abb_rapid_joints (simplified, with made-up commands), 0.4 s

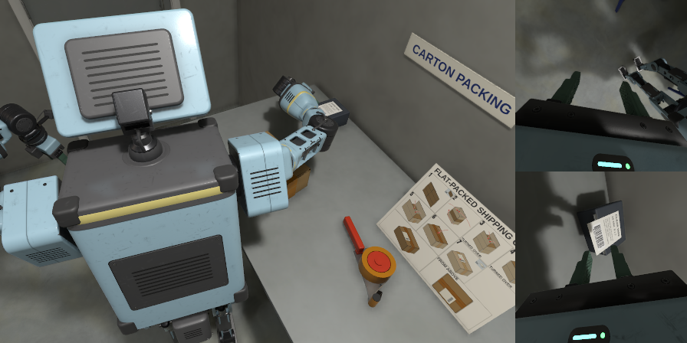R joints 69 58 -61 69 26 -85 2, 528 -660 132, 13 -73 -67, 12 -66 74, 34. L joints 114 74 -98 127 94 -80 8, 372 309 228, 15 -14 -98, -70 -71 0, 70. Torso joints 505. Base. Camera -531 -71 1066, 62 -20 -76, -29 -96 2
T_ROB_R: MoveAbsJ [69.2,57.8,-61.3,68.8,26.1,-84.9,1.6], v10, fine, tool0;
T_ROB_R: g_MoveTo 33.8;
T_ROB_L: MoveAbsJ [114.3,74.4,-98.3,127.2,94.0,-79.9,8.0], v10, fine, tool0;
T_ROB_L: g_MoveTo 69.9;
Set_torso [504.5];
Set_base [0.0,0.0,0.0];

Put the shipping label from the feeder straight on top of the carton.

T_ROB_R: MoveAbsJ [68.0,54.5,-61.5,60.0,24.8,-78.4,0.7], v100, fine, tool0;
Set_base [0.1,0.0,0.0];
